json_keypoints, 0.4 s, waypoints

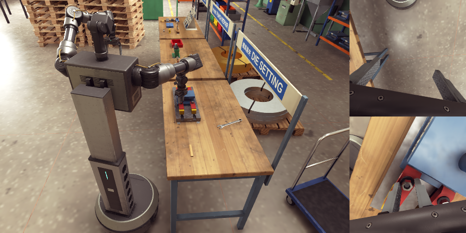R 548 -346 103, 0 0 -100, 88 -47 0, 28. L 590 229 447, 0 0 -100, 0 100 0, 110. Base. Camera -960 -649 1163, 76 18 -62, 24 -97 1
{"right": {"points": [547.7, -345.2, 223.5, 526.4, -334.4, 103.4, 569.0, -357.2, 103.5]}, "left": {"points": [589.9, 229.3, 566.7, 589.8, 294.3, 446.7, 589.8, 164.3, 446.7]}, "base": [0.0, 0.0, 0.000]}

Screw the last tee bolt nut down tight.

{"right": {"points": [547.4, -345.2, 223.5, 533.2, -340.3, 103.5, 561.6, -351.1, 103.6]}, "left": {"points": [589.9, 229.4, 566.5, 589.9, 294.4, 446.5, 589.9, 164.4, 446.5]}}
